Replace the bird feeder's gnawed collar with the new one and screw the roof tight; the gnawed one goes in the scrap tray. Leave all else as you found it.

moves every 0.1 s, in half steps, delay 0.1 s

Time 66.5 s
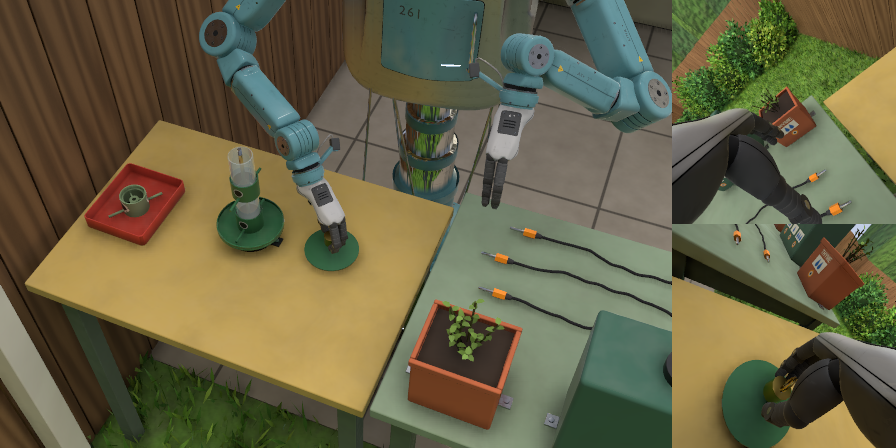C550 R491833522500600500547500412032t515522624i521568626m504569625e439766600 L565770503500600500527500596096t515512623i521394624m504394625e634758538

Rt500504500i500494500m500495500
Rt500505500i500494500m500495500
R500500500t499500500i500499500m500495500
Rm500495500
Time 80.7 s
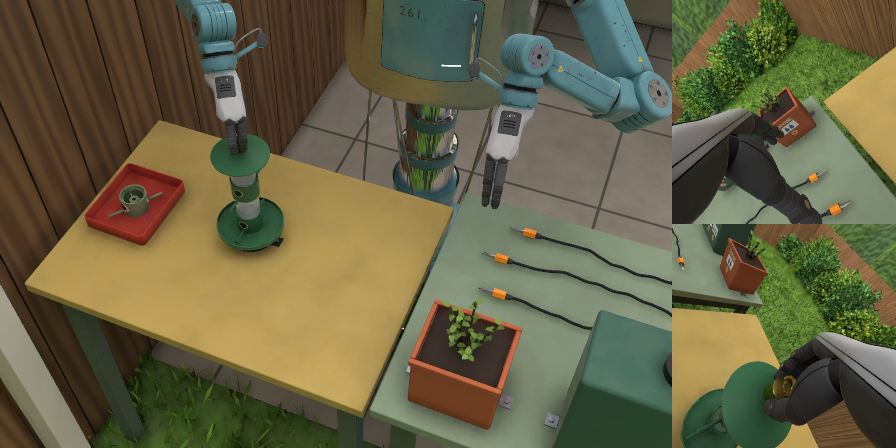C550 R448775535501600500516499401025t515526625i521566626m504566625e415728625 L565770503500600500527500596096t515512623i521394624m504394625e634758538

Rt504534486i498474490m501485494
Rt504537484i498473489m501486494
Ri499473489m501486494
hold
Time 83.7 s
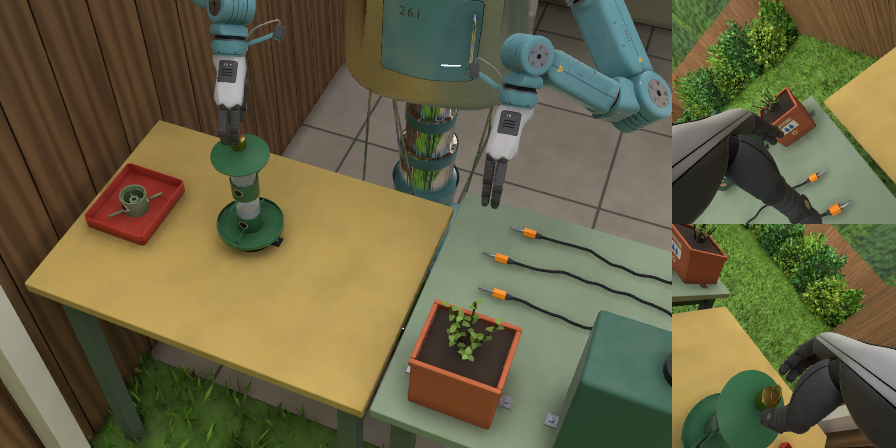C550 R449763535501600499484499401061t514509624i520586625m503585625e415728621 L565770503500600500527500596096t515512623i521394624m504394625e634758538

R494458514500492500500t501492500
R479464537500484500500
R468466561500476500500
R457482577502470499500
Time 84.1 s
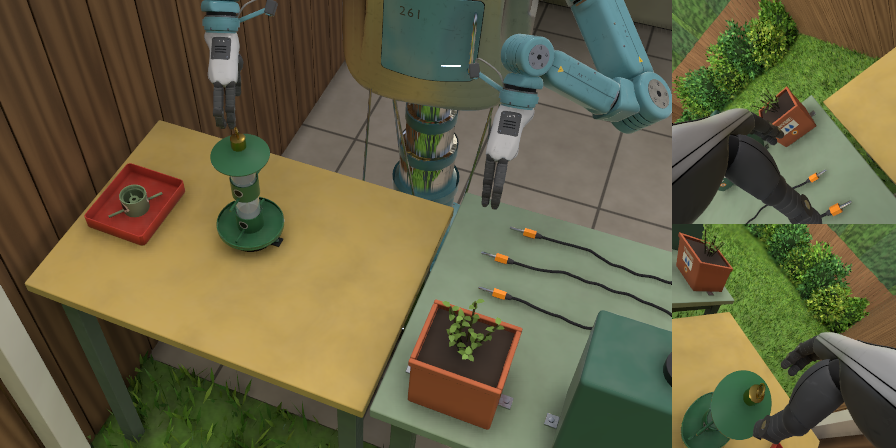C550 R445755542501600499495499400075t515501624i521592625m504591626e414720632 L565770503500600500527500596096t515512623i521394624m504394625e634758538

R454496578500470500500
R459504562500478500500
R472504541500484500500
R485504521
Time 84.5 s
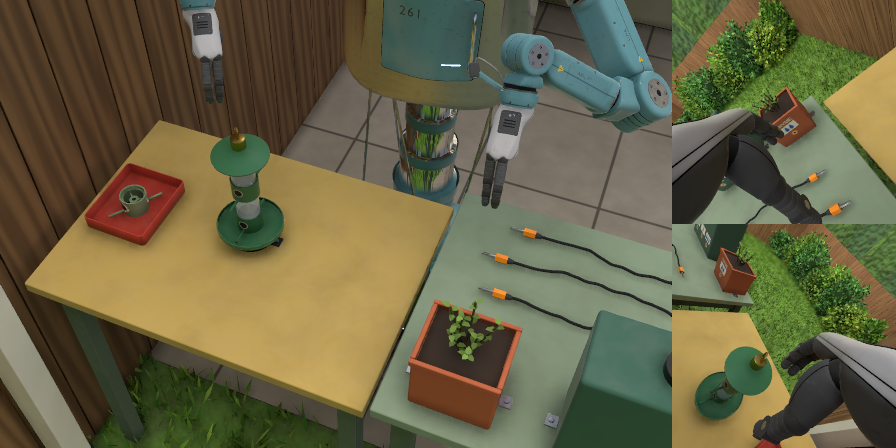C550 R437755555501600499513499401075t515501624i521592625m504591626e419705650 L565770504500600500527500596096t515512623i521394624m504394625e634758538

hold
hold
R499500498500500500500
hold
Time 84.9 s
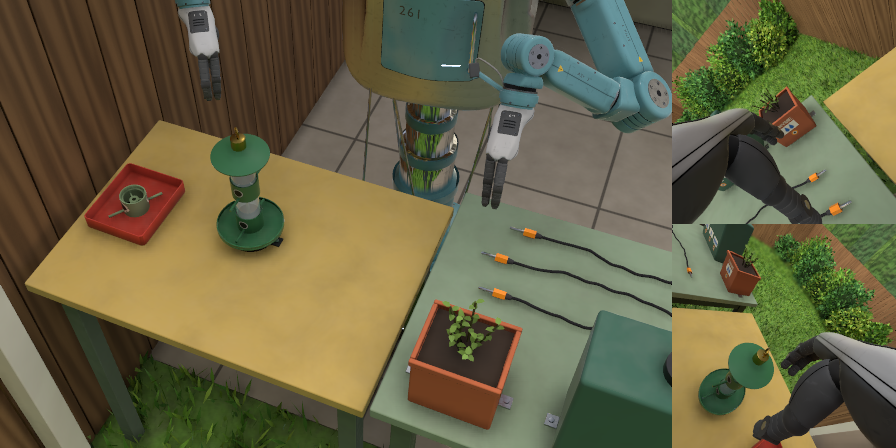C550 R437755556501600499514499401075t515501624i521592625m504591626e419704651 L565770503500600500527500596096t515512623i521394624m504394625e634758538

R500500500
hold
hold
hold
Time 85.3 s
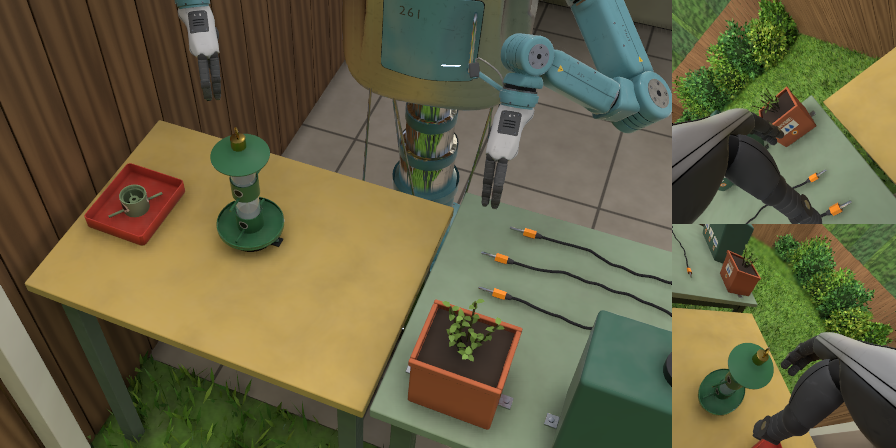C550 R437755556501600499514499401075t515501624i521592625m504591626e419704651 L565770503500600500527500596096t515512623i521394624m504394625e634758538

hold
hold
hold
hold
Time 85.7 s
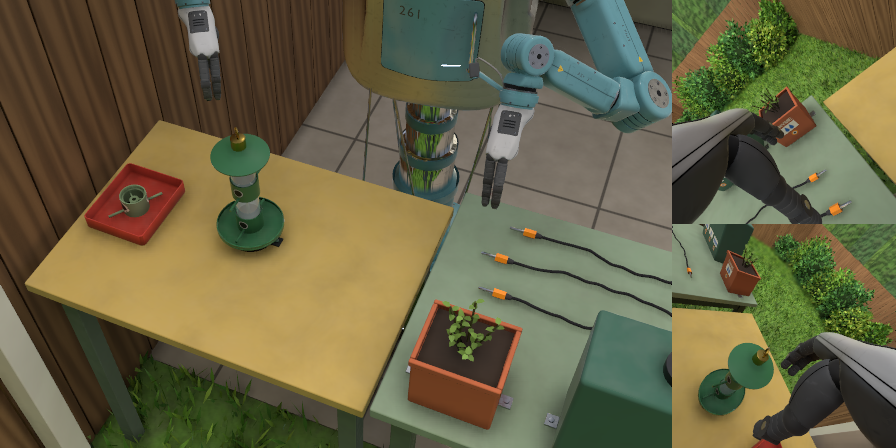C550 R437755556501600499514499401075t515501624i521592625m504591626e419704651 L565770503500600500527500596096t515512623i521394624m504394625e634758538

done
